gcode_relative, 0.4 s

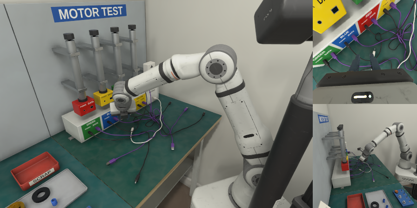R 520 405 103, 51 -3 -86, -7 -100 -1, 30. Base. Camera -269 484 616, 83 -26 -49, -30 -95 0

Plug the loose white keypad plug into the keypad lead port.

G91 G1 X11.3 Y-32.9 Z-38.2 A0.2 B0.2 C-14.2 S29.8
